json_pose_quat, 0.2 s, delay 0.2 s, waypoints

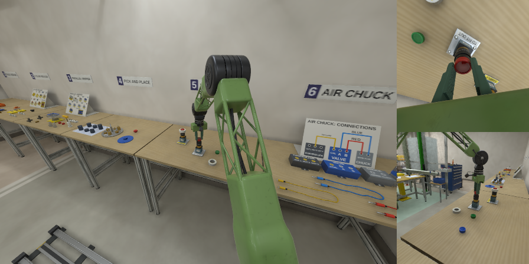R 892 121 121, 0 0 -100, -33 94 0, 32. Base. Camera 31 188 639, 88 -6 -46, -7 -100 0
{"arm": {"position": [0.892, 0.121, 0.121], "rotation": [0.001, -0.167, 0.986, 0.000], "gripper": 0.032}, "base": [0.000, 0.000, 0.000]}

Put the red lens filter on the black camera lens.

{"arm": {"position": [0.892, 0.121, 0.120], "rotation": [0.001, -0.168, 0.986, 0.000], "gripper": 0.040}}
